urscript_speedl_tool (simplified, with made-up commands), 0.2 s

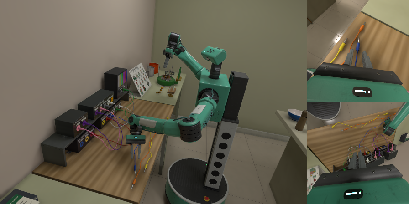R 112 332 1362, -23 93 -29, -25 -35 -90, 5. L -42 734 847, 7 71 -70, -99 0 -10, 28. Base. Camera 785, 3 42 91, 100 -8 0

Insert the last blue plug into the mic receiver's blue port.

right: speedl(in_tool([0.000, 0.000, 0.000, 0.00, 0.00, 0.00]), a=5)
right: rq_move(237)
left: speedl(in_tool([0.018, 0.004, 0.065, 0.04, 0.00, -0.03]), a=5)
left: rq_move(203)
set_base([0.000, 0.000, 0.00])
